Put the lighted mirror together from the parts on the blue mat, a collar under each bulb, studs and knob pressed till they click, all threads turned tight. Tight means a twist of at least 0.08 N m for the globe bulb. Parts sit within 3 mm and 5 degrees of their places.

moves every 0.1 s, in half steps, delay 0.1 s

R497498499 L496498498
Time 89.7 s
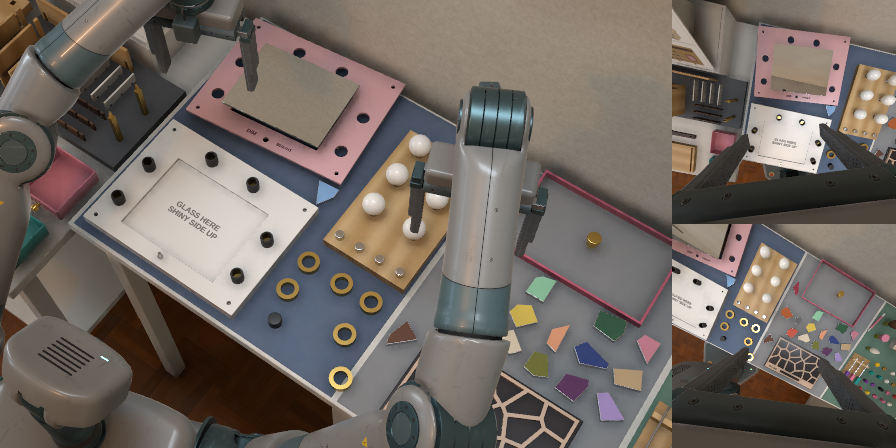C562 R539785394500600500597500474128e524759321 L448800471500600500597500474128e388773426

B501505495
B502516481
R494496499 B505531463
B508543448
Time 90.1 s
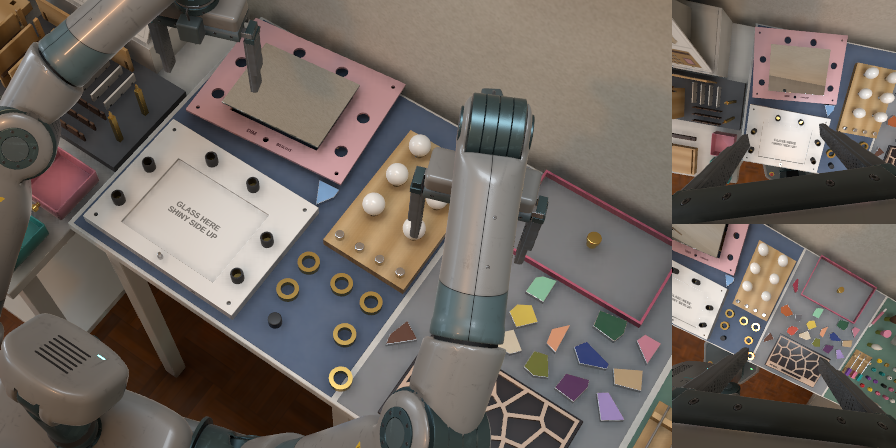C562 R538786388499600500595501469128e517759317 L450800471499600500595501469128e387773429

B509550440
B509551440
B508545446
B506535457
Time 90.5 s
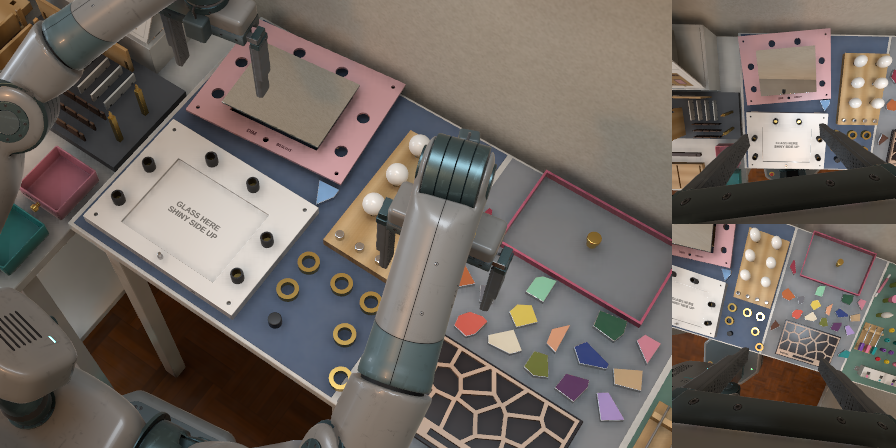C562 R526785375500600500588500453128e494759307 L454799471500600500588500453128e387773440

L503500497 B504521473
hold
hold
hold
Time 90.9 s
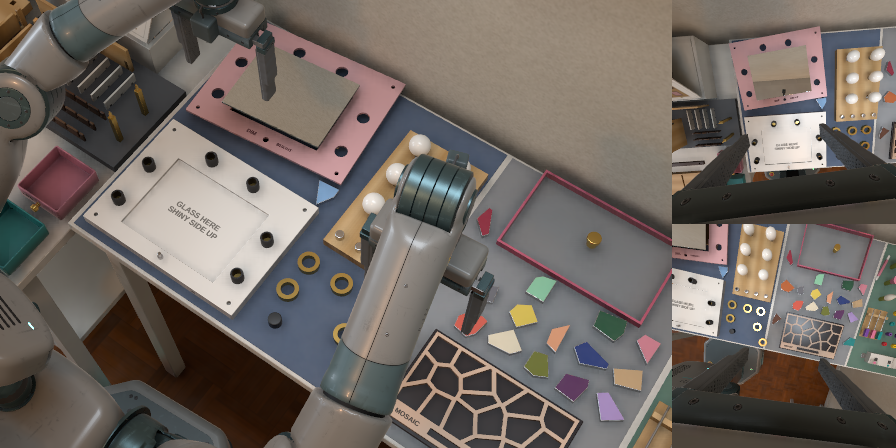C562 R523785371500600500586500448128e488759305 L456800471500600500586500449128e387773443

hold
hold
hold
hold
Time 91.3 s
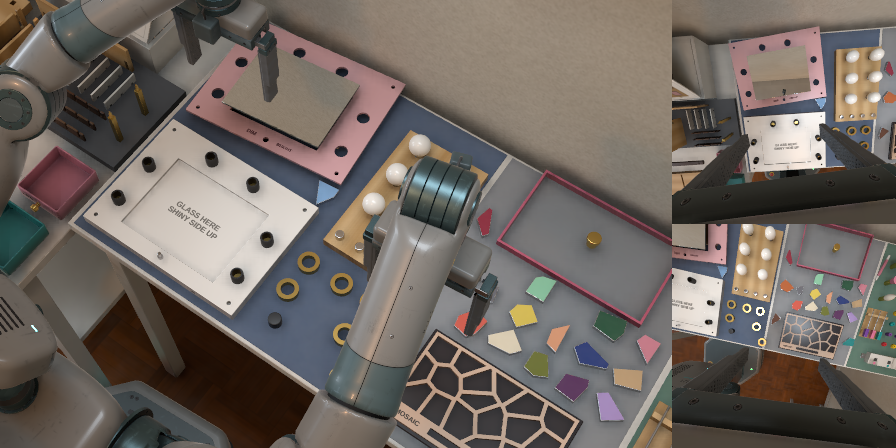C562 R523785371500600500586500449128e488759305 L456800471500600500586500449128e387773443

hold
hold
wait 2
Re504496498 Le496494507
Le491488510
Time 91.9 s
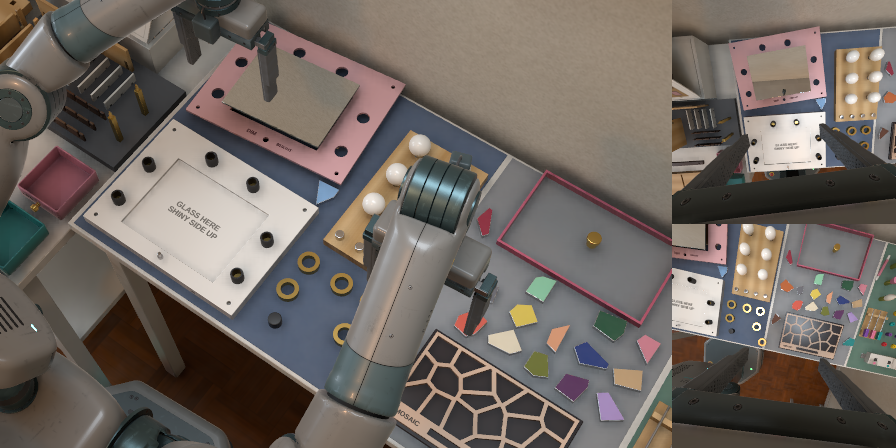C562 R523785371500600500586500449128e488759305 L456800471500600500586500449128e387773443

L496500499e486482512
R496500499e507488493 Le486480512
Re508486491 Le486478512
Re508482488 Le487476515
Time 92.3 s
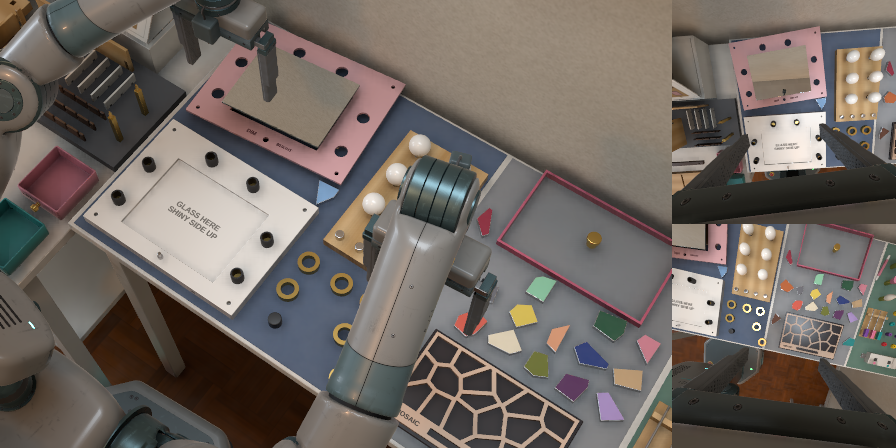C562 R523785371500600500586500448128e489757304 L456800471500600500586500449128e384770445

Re509480487 Le485472516
Re509478487 Le484470518
Re512476487 Le484468518
Re513474485 Le483466519
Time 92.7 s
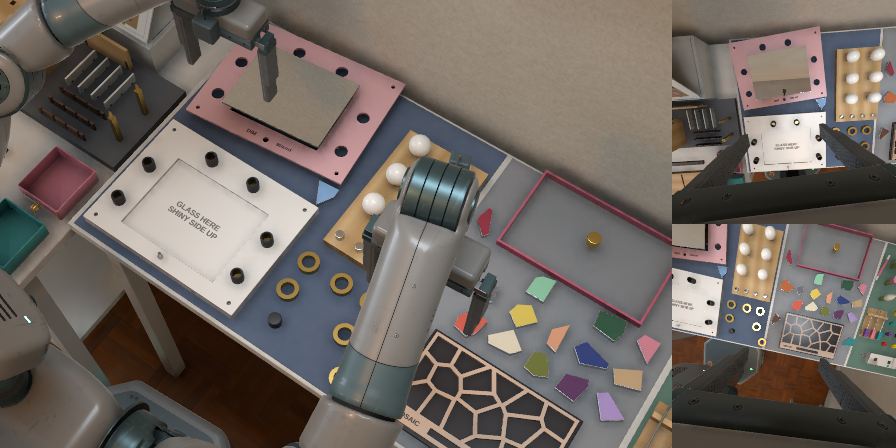C562 R523785371500600500586500448128e490754301 L456800471500600500586500449128e381764447

Re513472485 Le485464519
Re513470485 Le485462519
Re515470484 Le485462519
Re516468485 Le487462521
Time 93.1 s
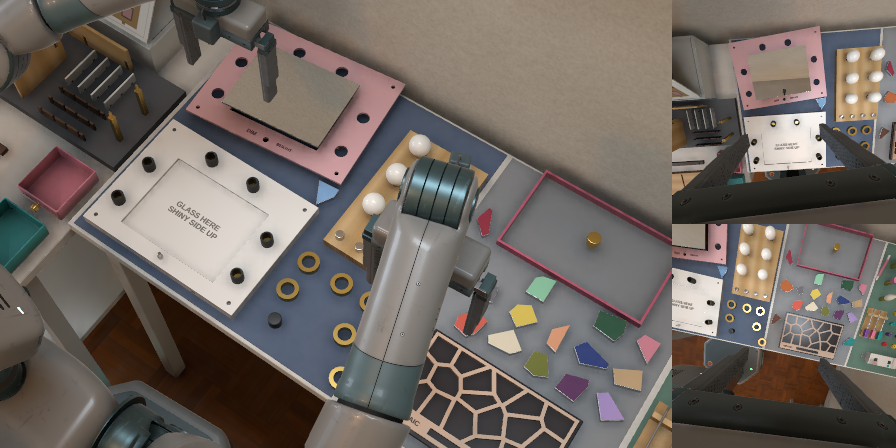C562 R523785371500600500586500449128e492749298 L456800471500600500586500449128e377757451

Re516468485 Le490462520
Re518468486 L497500500e490462520
Re516468488 Le491462519
Re516468488 Le492462517
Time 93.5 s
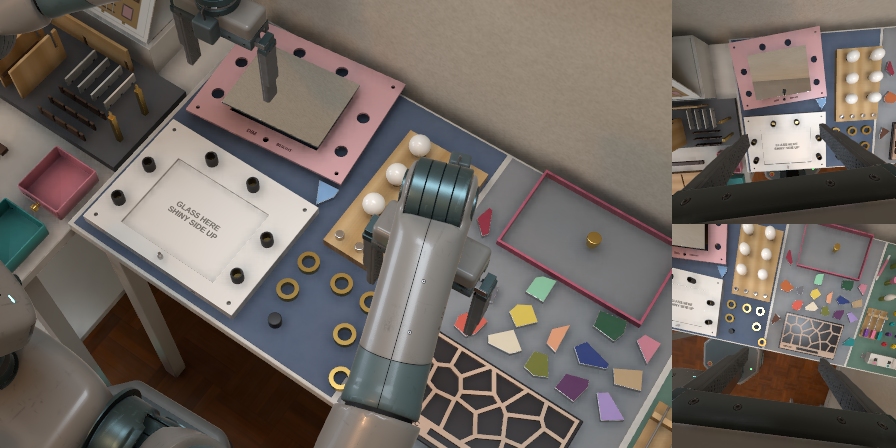C562 R523785371500600500586500449128e494743295 L456800471500600500586500449128e374750454

Re516468488 Le495462517
Re516468491 Le495464517
Re516468491 Le498466517
Re515468492 Le498466517
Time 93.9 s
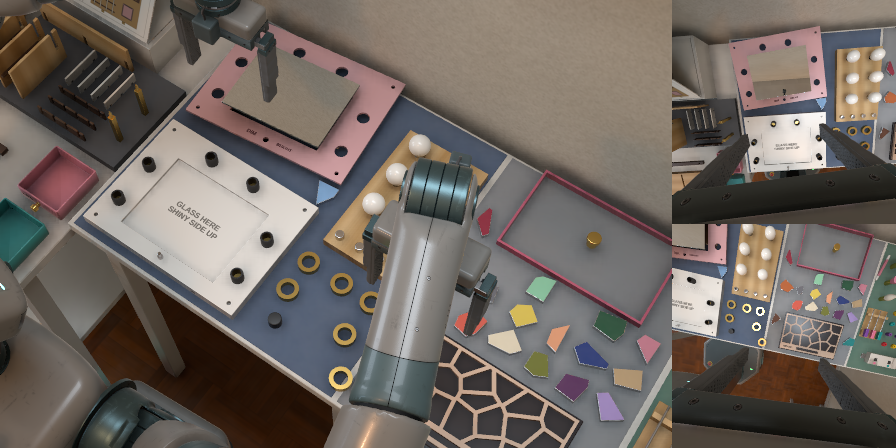C562 R523785371500600500586500448128e497737292 L456800471500600500586500449128e373743457

Re517468493 Le499466516
Re517468493 Le499466516
Re517468493 Le499466516
Re517468493 Le502466515
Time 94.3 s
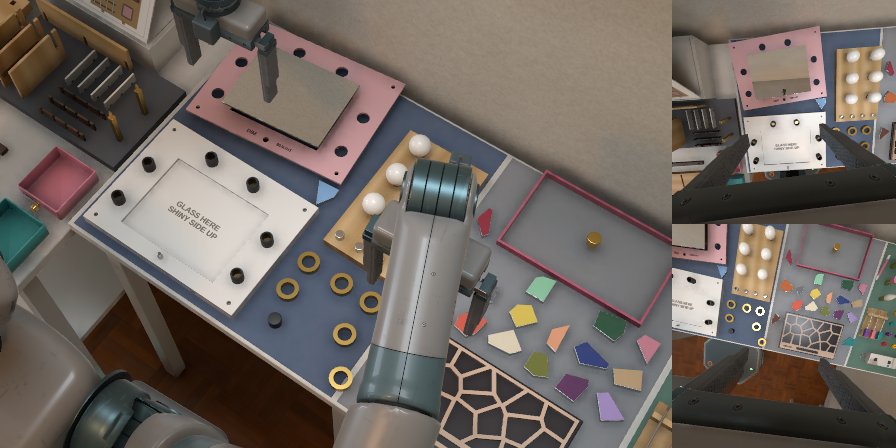C562 R523785371500600500586500448128e499731290 L456800471500600500586500449128e372736460

Re517468496 Le502466515
Re517468496 Le504466514
Re517468496 Le504468514
Re518468498 Le505468512
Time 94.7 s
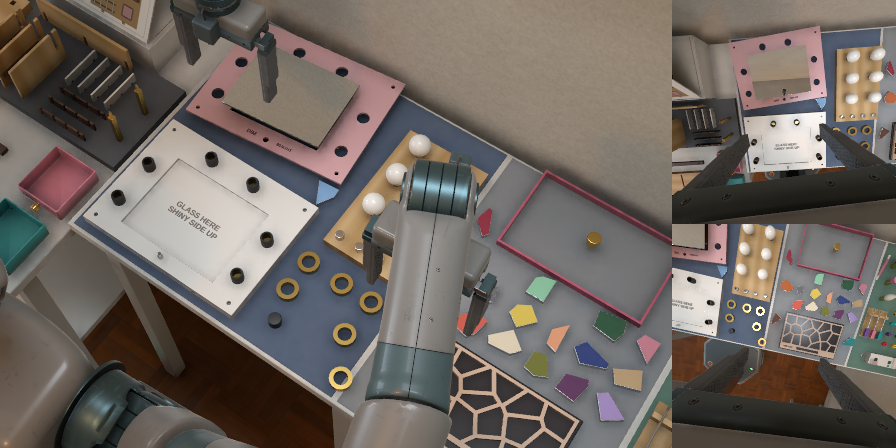C562 R523785371500600500586500449128e502725289 L456800471500600500586500449128e371729462

Re518468498 Le506468514
Re517468499 Le506468514
Re517468499 Le506470514
Re517468502 L497496500e508470512
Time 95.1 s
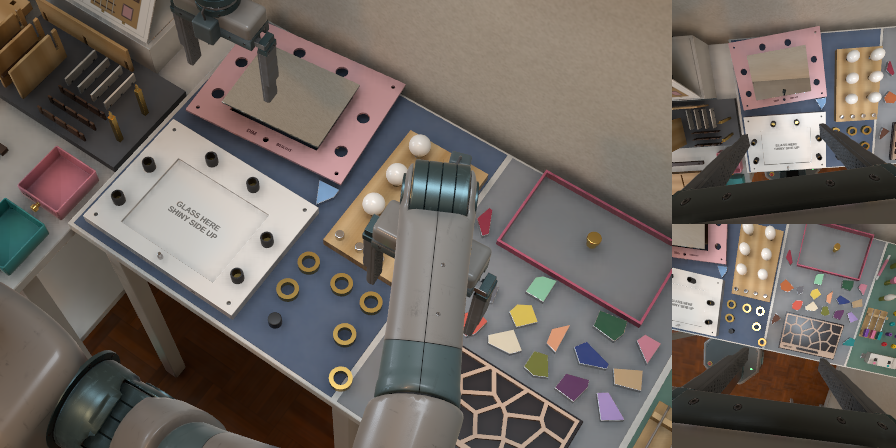C562 R523785371500600500586500449128e505719288 L456800471500600500586500449128e372723465

Re517470502 Le508470512
Re514474502 Le508476510
Re513478504 Le508480510
Re510482504 Le506484508
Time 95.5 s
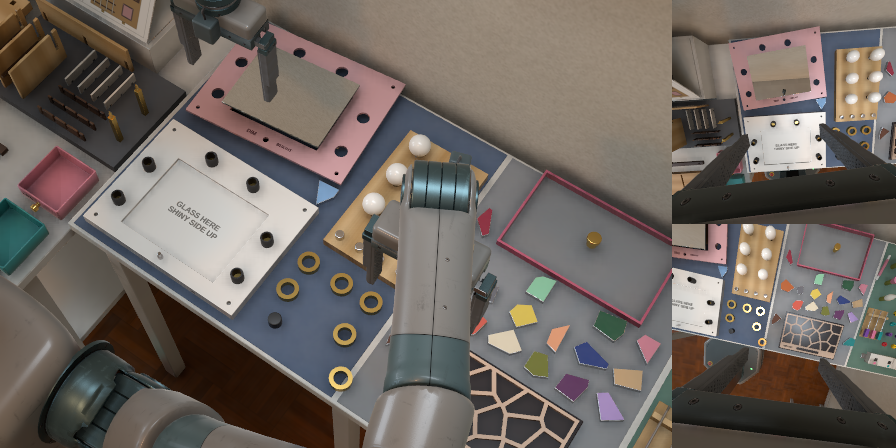C562 R523785371500600500586500449128e507714287 L456800471500600500586500449128e372717467

Re510482504 Le506486505
Re510486504 L497496497e506488505
L497496497e506490505
Le504494504
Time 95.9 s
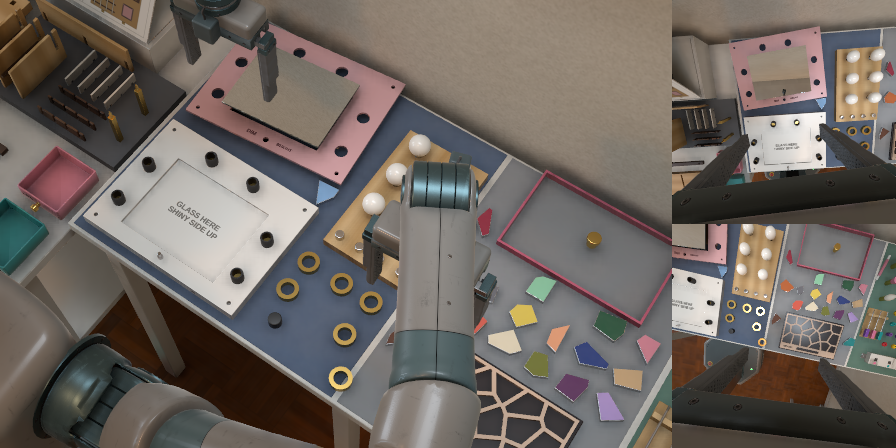C562 R523785371500600500586500449128e509711287 L456800471500600500586500449128e373714468

R496494499
hold
hold
hold
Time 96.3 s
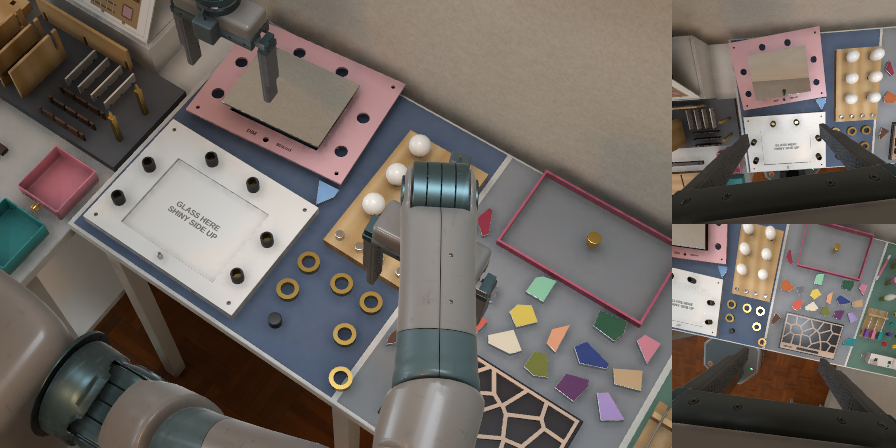C562 R523785371500600500586500449128e509710287 L456800471500600500586500449128e373713468

R499498499
hold
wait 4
R500498494500502500500
R502500489
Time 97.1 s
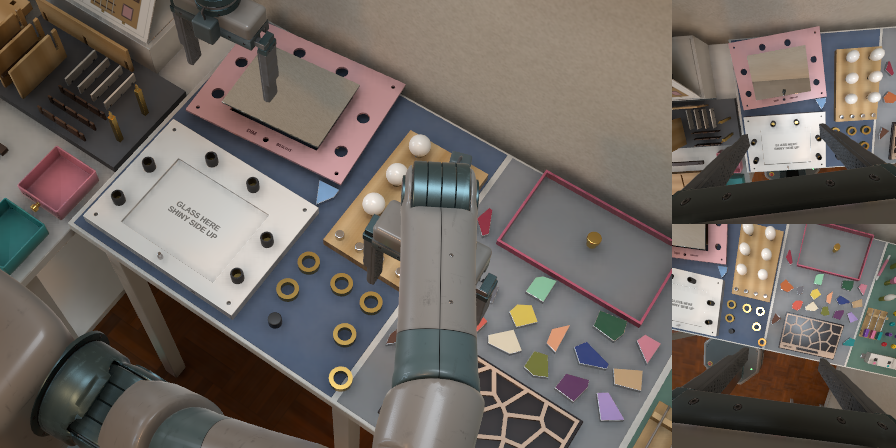C562 R523785371500600500586500449128e509710287 L456800471500600500586500449128e373713468

R506504481501506501500
R507508474501506501500
R510512471503508503500e511532470
R511516467503510503500e515540465
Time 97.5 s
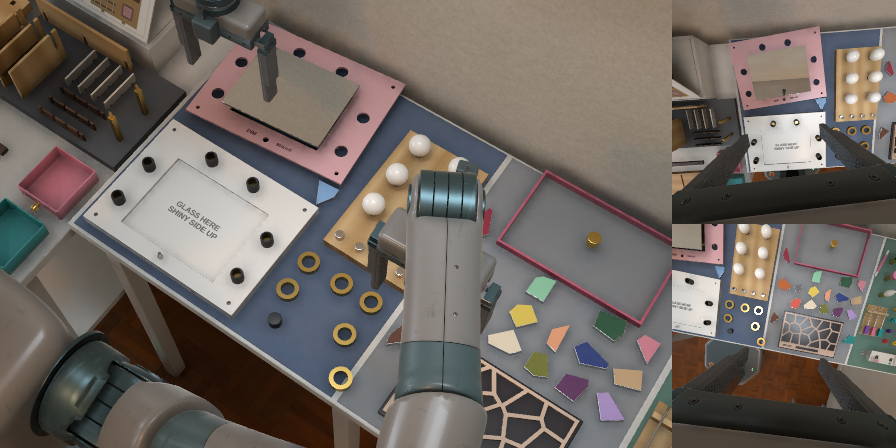C562 R525786368499600501584501446128e510712284 L456800471500600500586500449128e373713468

R511520464503512503500e515548462
R512526463503512503500e515554462
R509530463503510505500e516562464
R508534467503510505500e521570465
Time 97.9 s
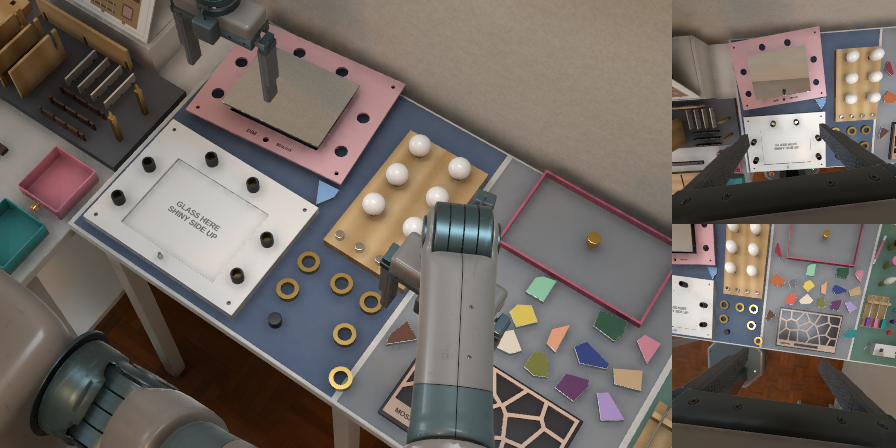C562 R527790362497600503580504441128e512721276 L456800470500600500586500449128e373712468

R505540470502510507500e522576469
R504546474502508507500e526582475
R500550482502508507500e527586482
R497552489500506506500e531588490
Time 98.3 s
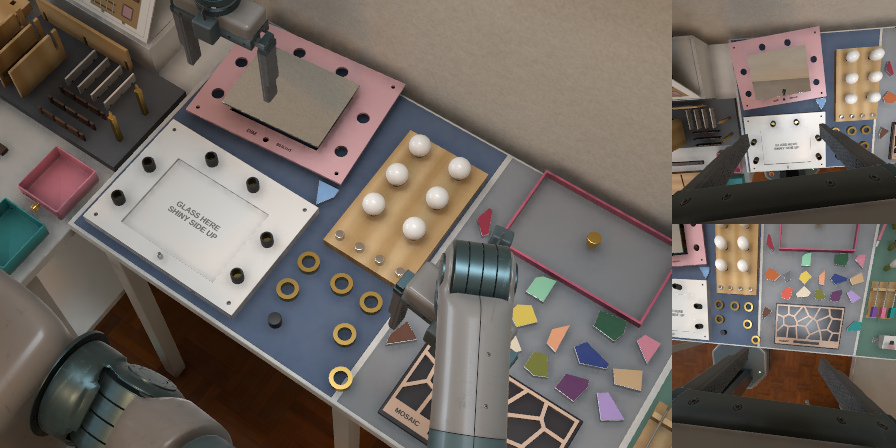C562 R529799356492600506576510436128e516738269 L456800470500600500586500449128e373712468

R493552496500504506500e532594497
R490552505500500506500e536594511
R489550515500498506500e538594518
R487548523e538590526
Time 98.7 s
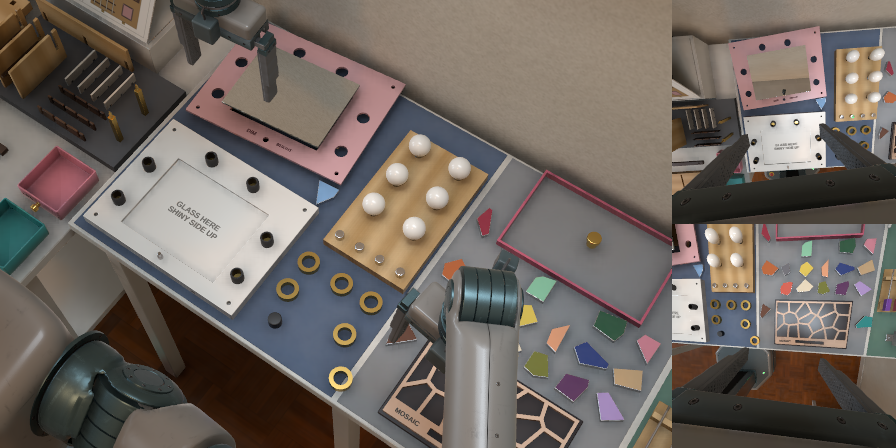C562 R529807355489599507574513434128e520750268 L456800471500600500586500449128e373712468

R486544530499496501500e539582538
R485540535497494500500e541578547
R484534539497492500500e540570554
R483528543497490497500
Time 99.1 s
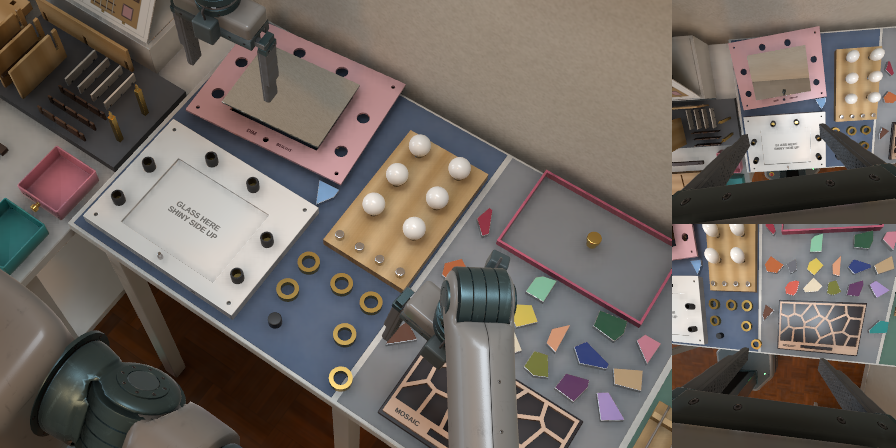C562 R527816360487599506575514436128e527765273 L456800471500600500586500449128e373712468

R483522546497490495500
R484516548498490493500e532542563 Le504504501
R485512546498490493500e529532561
R487506545498490490500e526522564
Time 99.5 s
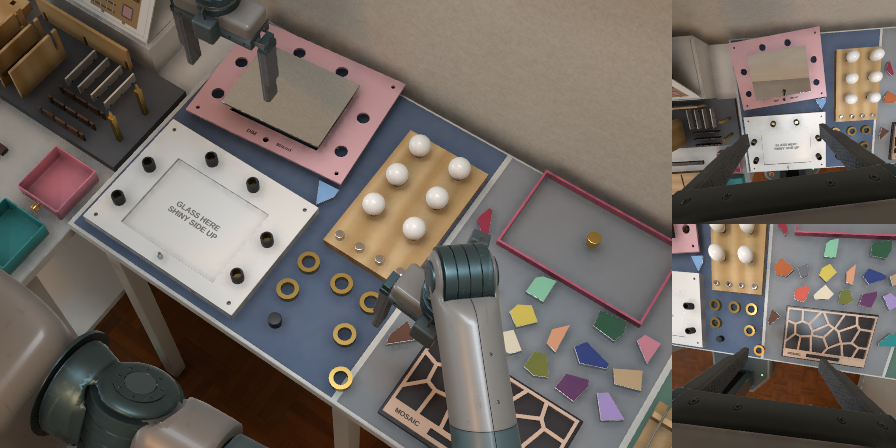C562 R524821369489599503579511440128e533775284 L456800471500600500586500449128e373712468

R488502543498492490500e525516562
R489498539498492490500e520510556
R491496535498492490500e517506553
R490496529498494493500e514504547
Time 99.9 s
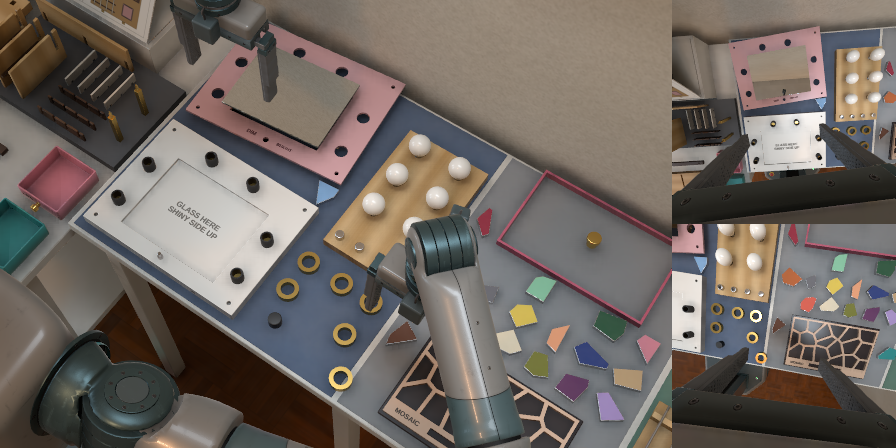C562 R523822377494600501583506444128e537778295 L456800471500600500586500449128e373712468

R491496525498496493500e512502538
R494496519500496494500
R495494512500496494500
R496496507
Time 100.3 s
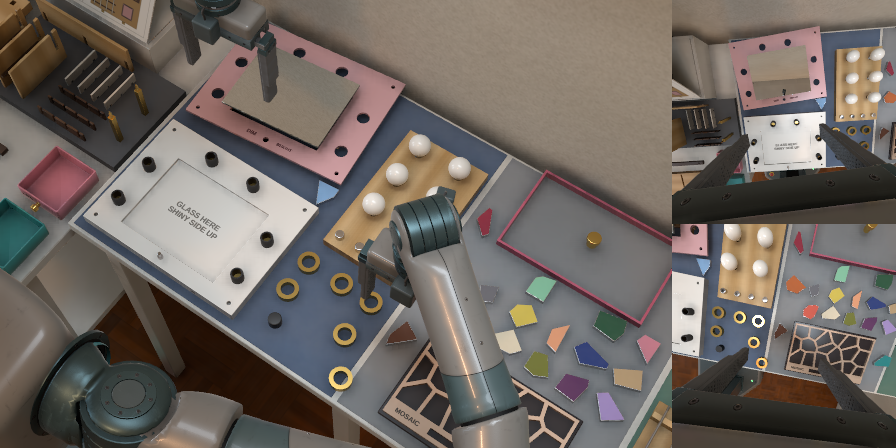C562 R522822381499600500585501447128e539778302 L456800471500600500586500449128e373712468

hold
hold
hold
hold
hold
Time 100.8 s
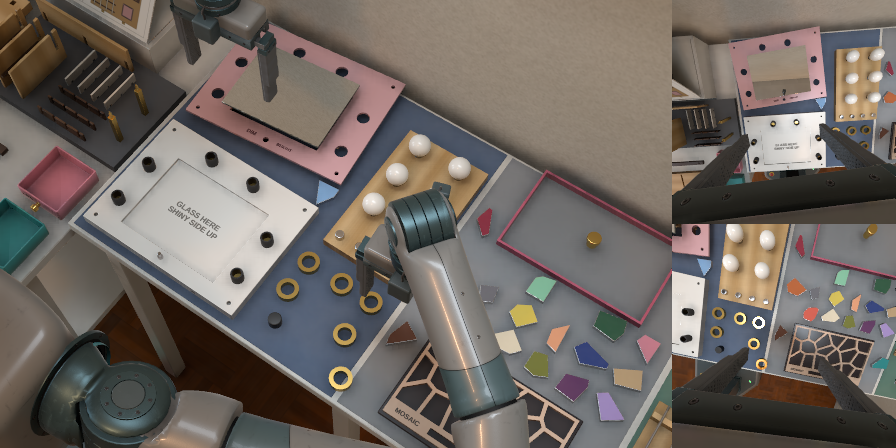C562 R522822382500600500586500448128e540778303 L456800471500600500586500449128e373712468

R496496499
R494494497
hold
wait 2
R491504535500500500460 L495512514500500500460
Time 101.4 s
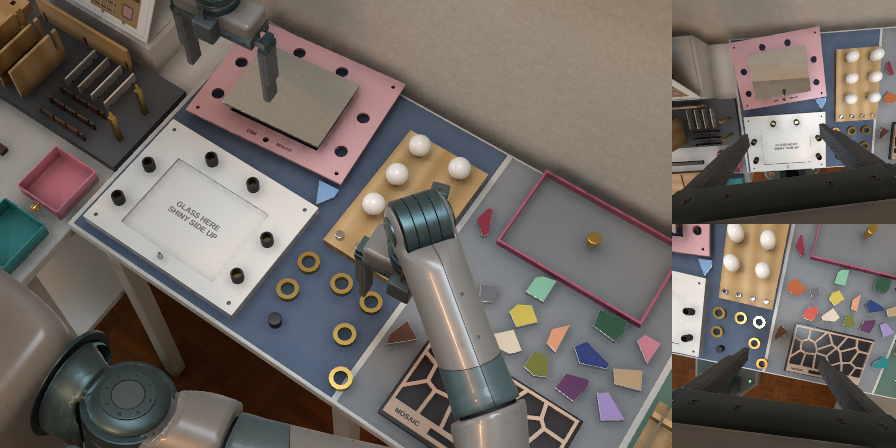C562 R521821382500600500586500448128e540778303 L456800471500600500586500449128e373712468

R483512570500500500460 L493526529500500500460
R476522605500500500460 L492542544500500500460
R473524620500498500460e514512622 L490552553500500500460
R471526625500498500460e507504627 L490556553500498500460
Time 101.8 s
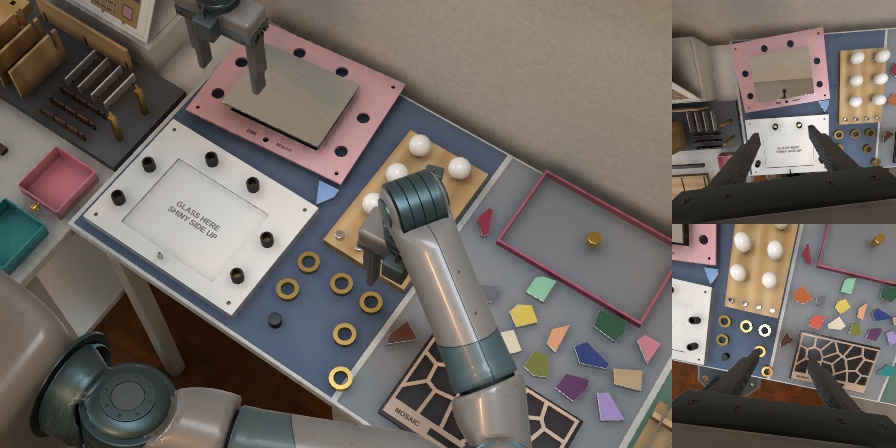C562 R519823392500600500586500448088e542781315 L456804475500600500586500449088e373716471

R471524622501498499460e501490622 L490554553501498499460
R471524622501500499460e494496624 L490554553501498499460
R473524623501500499482e487502625 L489556554501500499480
R471524625 L490554556
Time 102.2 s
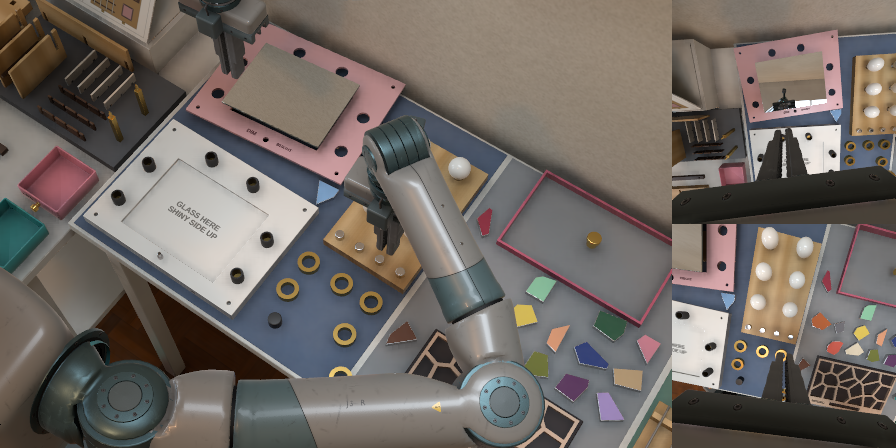C562 R514829418499600499586500449000e542781343 L454815486500600500586500450000e373724477

R471526625 L490556556500500500500
R471524625 L490554556
R473524626503498500500 L489556554e502564528
R473524626 L489556554501498499500e502566528
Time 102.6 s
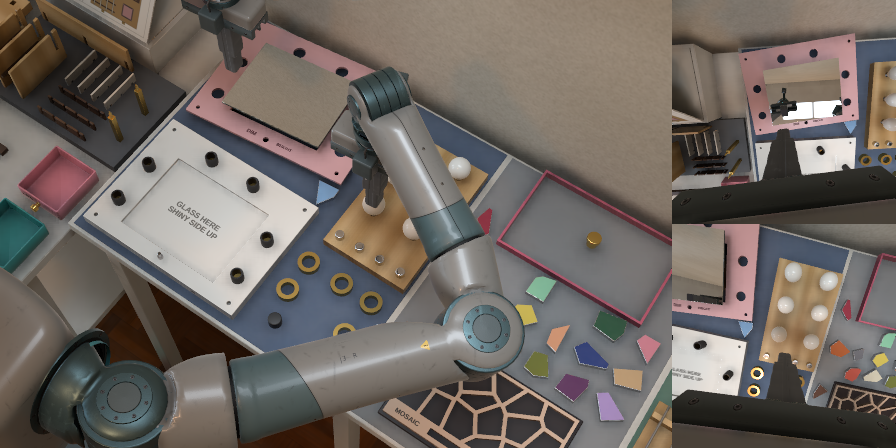C562 R510833437499600499586500449000e538783360 L453824495500600500586500449000e373731480

R473524626 L489556554
R471524625503498497500 L490556556
R471524625 L491556551
R473526623 L493554547
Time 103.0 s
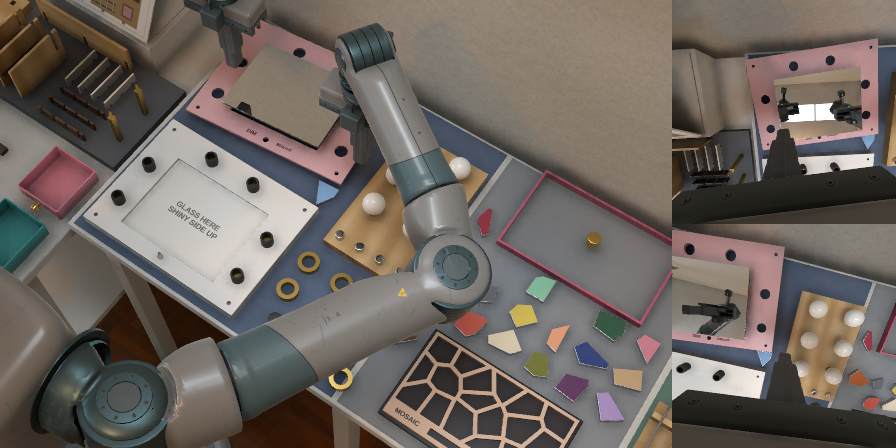C562 R505838460499600499587500450000e529785380 L452835505500600500587500450000e373741485

R474528619 L492550539
R480532595e434502583 L494540527
R484532566 L495528514
R493520534 L497514506
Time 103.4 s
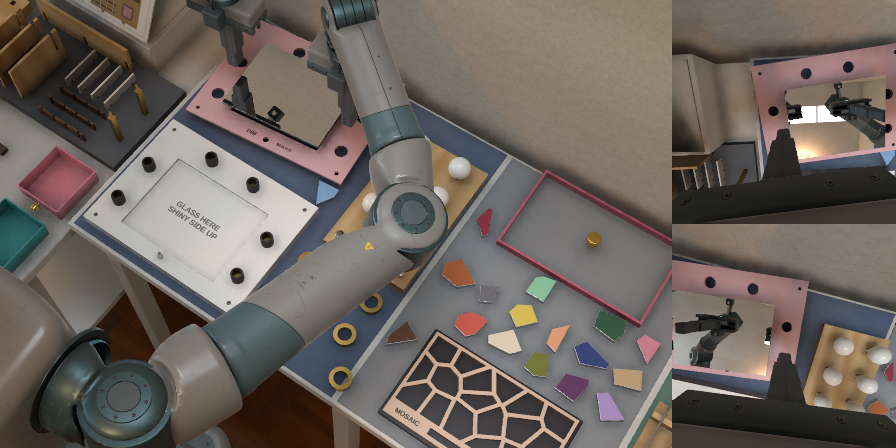C562 R500845483500600499587500450000e514786401 L451845513500600500587500450000e374750487

hold
L499500499
hold
hold
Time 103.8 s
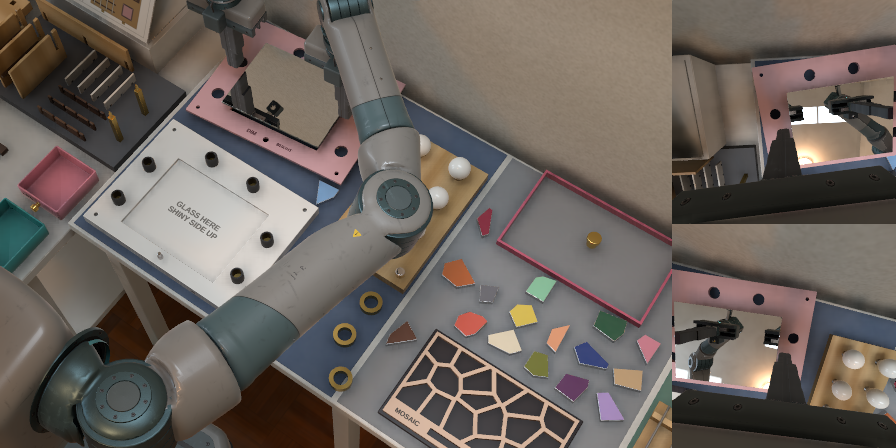C562 R500847486500600500587500450000e513786402 L451847514500600500587500450000e374751487

hold
hold
L498496496
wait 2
L497496497
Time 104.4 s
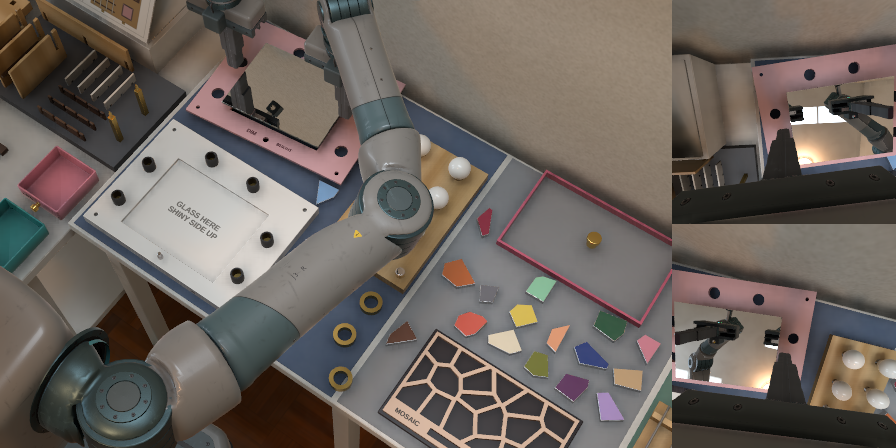C562 R500847486500600500587500450000e513786402 L451846514500600500587500450000e374751487

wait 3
R498510496 L500510500
R497520495 L501522499
R497526495 L501528499
R500520497 L500522497
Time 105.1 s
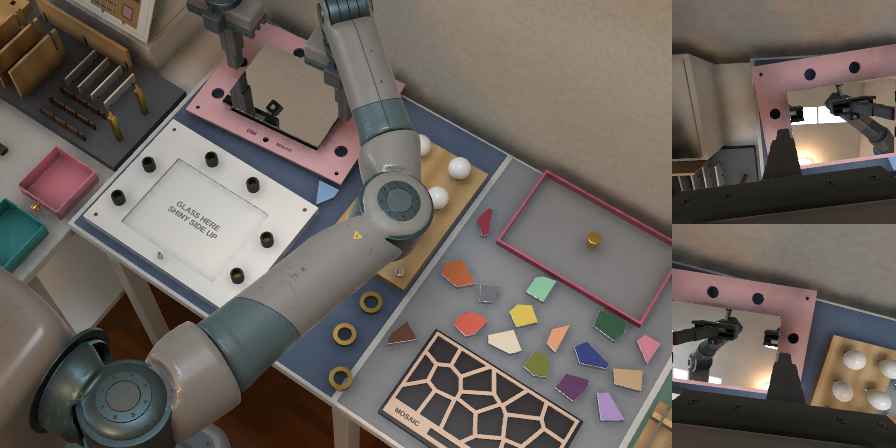C562 R500848486500600500587500450000e514787402 L451848514500600500587500450000e374752487

R500512497 L499512499
L497506497e504524504
R499500499 Le502524504
hold
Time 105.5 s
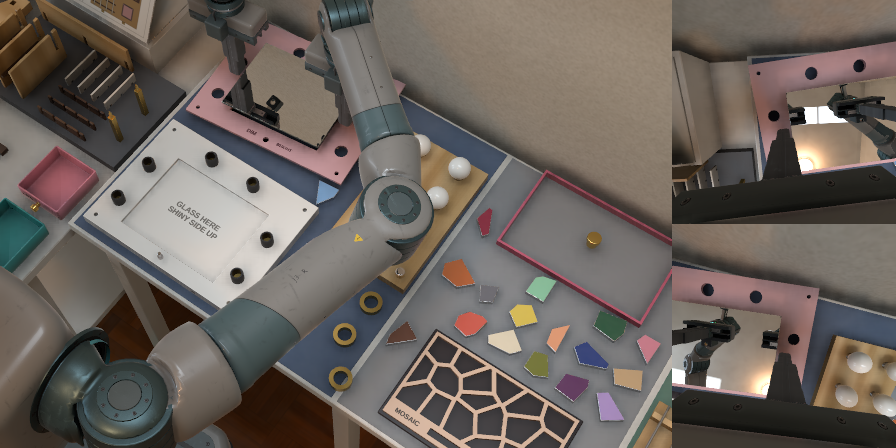C562 R500852485500600500587500450000e514789401 L451852514500600500587500450000e374755488

hold
hold
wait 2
R497498497 L500498500
R494498500 L501498499
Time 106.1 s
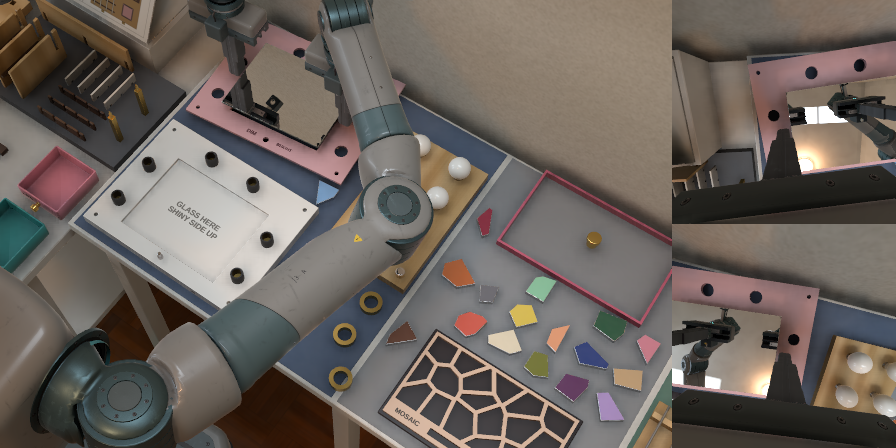C562 R500852486500600500587500450000e513789401 L451852513500600500587500450000e374756488

R492498500 L504498496
R490498502 L507498493
R490498502 L508498494
R489498503 L508498494
